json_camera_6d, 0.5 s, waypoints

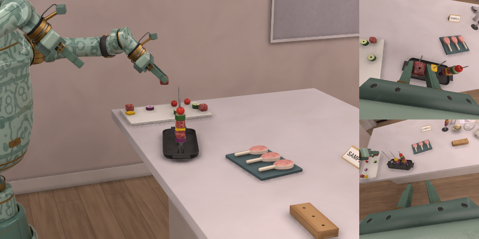R -290 -164 1589, 66 58 48, 38 28 -88, 34. L -56 -150 2048, 71 65 26, 5 32 -95, 31. Base. Camera 734, -1 -95 -32
{"right": {"position": [-0.290, -0.164, 1.589], "rotation": [0.642, -0.766, 0.035, 0.384, 0.282, -0.879], "gripper": 0.034}, "left": {"position": [-0.056, -0.150, 2.048], "rotation": [0.697, -0.691, -0.192, 0.052, 0.316, -0.947], "gripper": 0.031}, "base": [0.000, 0.000, 0.000]}

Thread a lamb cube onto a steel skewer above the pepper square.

{"right": {"position": [-0.290, -0.164, 1.589], "rotation": [0.642, -0.766, 0.034, 0.387, 0.286, -0.876], "gripper": 0.034}, "left": {"position": [-0.050, -0.134, 1.962], "rotation": [0.696, -0.686, -0.212, 0.024, 0.317, -0.948], "gripper": 0.030}, "base": [0.000, 0.000, 0.000]}
